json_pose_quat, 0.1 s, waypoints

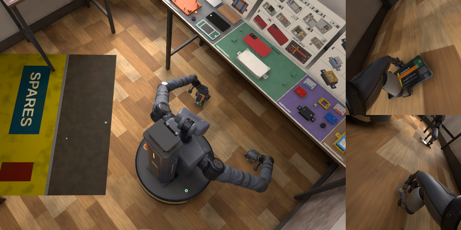R 468 -318 18, -5 0 -100, 5 100 0, 3, tips 18 33 106, 18 59 107, 7 43 69, -10 41 62, -21 40 56. L 571 292 18, -1 -1 -100, -42 91 0, 73, tips 15 -6 125, 24 -94 126, 7 -94 125, -10 -43 56, -22 -42 51. Base. Camera -400 -315 2164, 29 27 -92, 74 -67 4
{"right": {"position": [0.468, -0.318, 0.018], "rotation": [0.024, -0.025, -0.999, -0.001], "gripper": 0.003, "thumb": [0.018, 0.033, 0.106], "index": [0.018, 0.059, 0.107], "middle": [0.007, 0.043, 0.069], "ring": [-0.010, 0.041, 0.062], "little": [-0.021, 0.040, 0.056]}, "left": {"position": [0.571, 0.292, 0.018], "rotation": [0.008, 0.216, -0.976, 0.004], "gripper": 0.073, "thumb": [0.015, -0.006, 0.125], "index": [0.024, -0.094, 0.126], "middle": [0.007, -0.094, 0.125], "ring": [-0.010, -0.043, 0.056], "little": [-0.022, -0.042, 0.051]}, "base": [0.000, 0.000, 0.000]}

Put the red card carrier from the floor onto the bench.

{"right": {"rotation": [0.025, -0.030, -0.999, 0.001], "gripper": 0.002, "thumb": [0.018, 0.034, 0.105], "index": [0.018, 0.058, 0.107], "middle": [0.007, 0.044, 0.070], "ring": [-0.010, 0.040, 0.062], "little": [-0.021, 0.040, 0.055]}, "left": {"position": [0.572, 0.292, 0.024], "gripper": 0.058, "thumb": [0.016, -0.021, 0.124], "index": [0.024, -0.085, 0.126], "middle": [0.006, -0.086, 0.125], "little": [-0.021, -0.042, 0.051]}}
